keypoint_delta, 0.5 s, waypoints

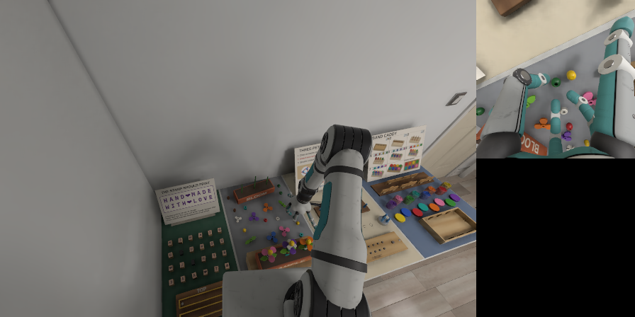R 311 964 504, 0 100 0, -89 0 -46, 41, tips 0 -29 147, 109 -35 133, 17 23 147, -17 23 147, -109 -35 133. Base. Camera 1009, 0 73 69, 100 0 0

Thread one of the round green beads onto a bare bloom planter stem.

R500535500496499498504499502i504499496m500500500r500500500l496499496
